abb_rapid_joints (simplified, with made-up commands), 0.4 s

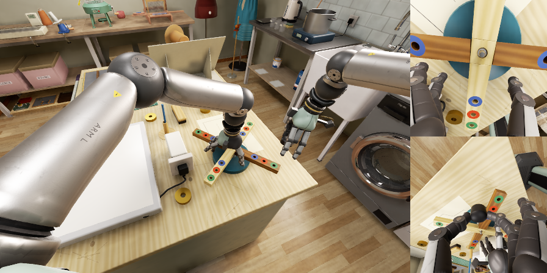R joints 111 32 -126 76 -61 31 -41, 642 -233 175, 1 21 -98, -100 4 0, 25, tips 0 -22 145, 23 78 145, 0 21 146, -23 79 145. L joints 101 -5 -127 67 -58 21 -127, 604 -17 76, 4 1 -100, -38 -92 -3, 119, tips 0 68 148, 23 -92 137, 0 -68 148, -23 -92 137. Torso joints 934. Base. Head 8 46. Camera 137 10 672, 68 10 -72, 14 -99 0
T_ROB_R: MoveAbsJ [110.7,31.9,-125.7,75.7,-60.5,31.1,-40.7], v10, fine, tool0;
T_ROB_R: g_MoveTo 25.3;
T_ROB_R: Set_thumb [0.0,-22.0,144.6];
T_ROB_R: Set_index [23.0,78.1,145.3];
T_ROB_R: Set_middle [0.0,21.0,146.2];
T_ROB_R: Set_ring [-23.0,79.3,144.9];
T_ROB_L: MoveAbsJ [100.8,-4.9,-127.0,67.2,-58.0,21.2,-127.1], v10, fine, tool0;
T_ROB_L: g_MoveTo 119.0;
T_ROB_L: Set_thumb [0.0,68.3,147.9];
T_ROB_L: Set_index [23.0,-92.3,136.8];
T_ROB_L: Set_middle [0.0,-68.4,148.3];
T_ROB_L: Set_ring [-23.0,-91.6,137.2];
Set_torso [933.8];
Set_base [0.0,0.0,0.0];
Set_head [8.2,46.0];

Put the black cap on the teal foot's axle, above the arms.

T_ROB_R: MoveAbsJ [110.7,31.9,-125.6,75.8,-60.5,31.0,-40.7], v10, fine, tool0;
T_ROB_R: g_MoveTo 10.3;
T_ROB_R: Set_thumb [0.0,7.3,131.4];
T_ROB_R: Set_index [23.0,78.0,145.4];
T_ROB_R: Set_middle [0.0,-25.8,115.3];
T_ROB_R: Set_ring [-23.0,78.9,145.1];
T_ROB_L: MoveAbsJ [101.9,-4.5,-126.1,68.1,-59.1,22.1,-126.2], v30, fine, tool0;
T_ROB_L: g_MoveTo 123.1;
T_ROB_L: Set_thumb [0.0,70.0,145.3];
T_ROB_L: Set_index [23.0,-102.6,128.6];
T_ROB_L: Set_middle [0.0,-68.4,146.7];
T_ROB_L: Set_ring [-23.0,-103.1,129.1];
Set_base [-0.2,0.2,0.0];
